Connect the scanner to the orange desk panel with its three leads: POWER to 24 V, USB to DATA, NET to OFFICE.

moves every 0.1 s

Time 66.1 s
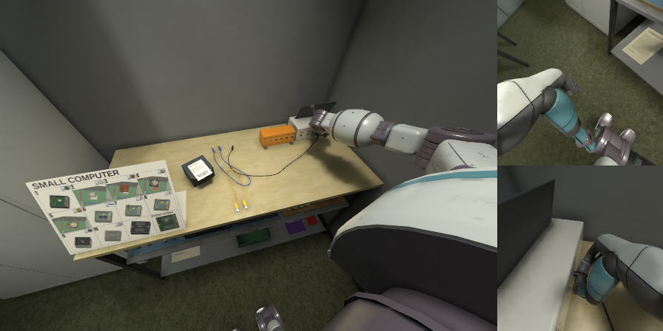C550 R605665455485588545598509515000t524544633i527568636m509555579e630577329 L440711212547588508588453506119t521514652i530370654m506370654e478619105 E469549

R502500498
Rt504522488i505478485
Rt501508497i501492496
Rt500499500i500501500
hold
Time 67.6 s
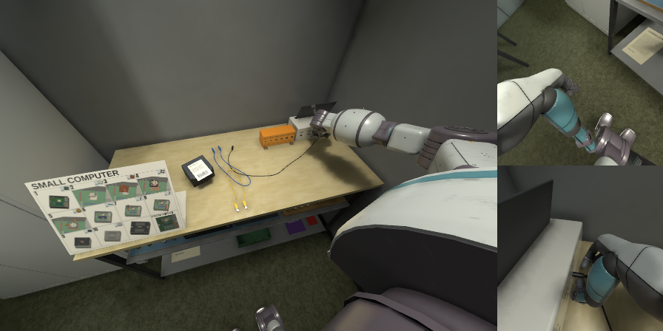C550 R605664453485588545598509515014t524534633i526582635m509554592e631576328 L440711212547588508588453507119t521514652i530370654m506370654e478619105 E469549

R506471483
R507461479m500500501
R506460480
R504466484
R503476489
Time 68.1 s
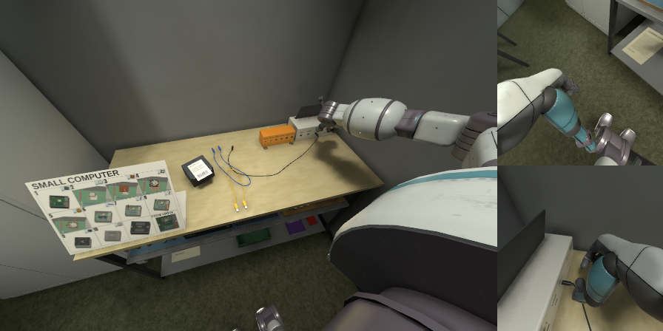C550 R608648445486588545599508515013t524535633i526582635m509554593e641561323 L440711212547588508588453506119t521514652i530370654m506370654e477619105 E469549

R502488494
hold
hold
hold
hold
R487501499500500501500
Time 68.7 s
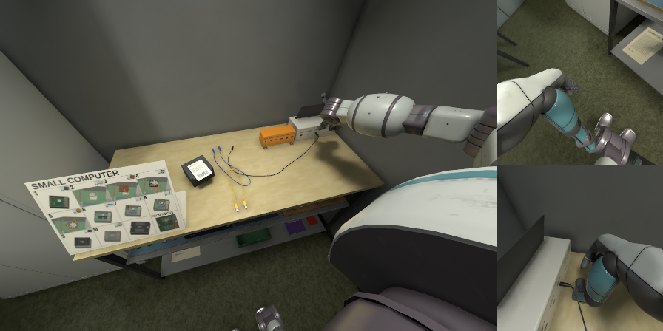C550 R608645443485588545598509515013t524535633i526582635m509554593e642558321 L440711212547588508588453507119t521514652i530370654m506370654e478619105 E469549

R472502498
R456506496500501502500
R449508495e483524513
R444511494500501501500e480527514
R443510495501501501500e477528515
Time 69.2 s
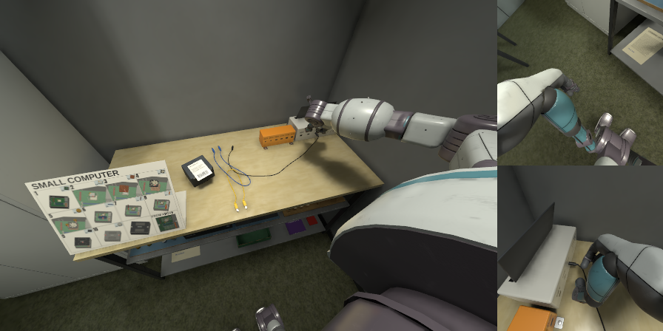C550 R588647441484588545598511514013t524535633i526582635m509554593e636567326 L440711212547588508588453507119t521514652i530370654m506370654e477619105 E469549

R444511494501502502500
R444510494501502502500
R444509493501502503500
R444509492501503504500
R445507491502504505500e471525512
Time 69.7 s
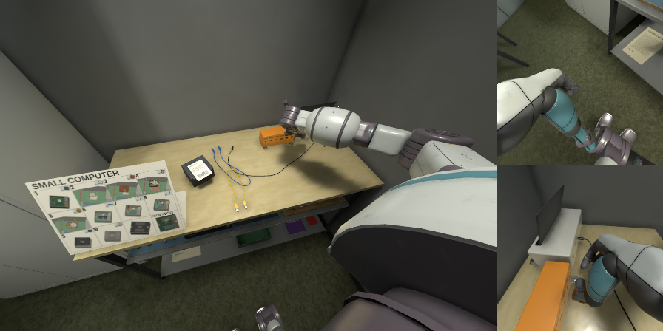C550 R560653438482586547598515510013t524535633i526582635m509554593e623583333 L440711212547588508588453507119t521514652i530370654m506370654e477619105 E469549

R444507490502504505500e470524512
R445505489502505506500e470523511
R445504488502506507500e469525509
R445498487503506509500e470522508
R445495486502506509500e469520507
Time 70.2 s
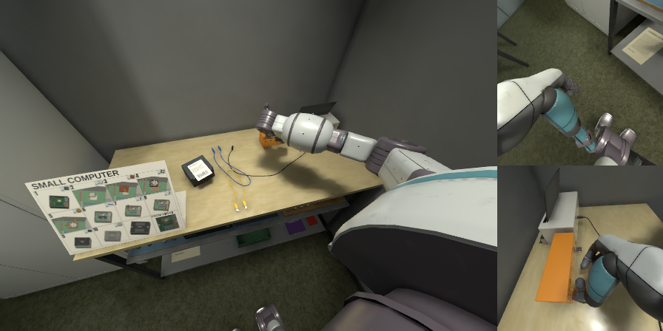C550 R532654432477582552596526502013t524535633i526582635m509554593e608594338 L440711212547588508588453507119t521514652i530370654m506370654e478619105 E469549

R446494489500505507500e465518509
R445497493498503505500e459517511
R444505495e455518512
R443508497499500501500e453517511
R444511497e451516509
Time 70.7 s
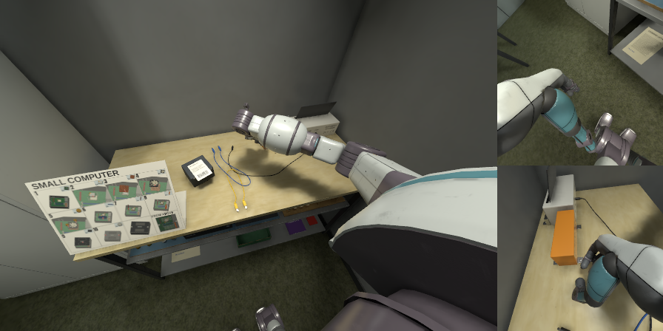C550 R504655428473581552594533497013t524535633i526582635m509554593e587603343 L440711212547588508588453507119t521514652i530370654m506370654e478619105 E469549

R444511497500500501500e450513507
R445513496e450512505
R447513497e451510504
R456512497500500501500
R468509499
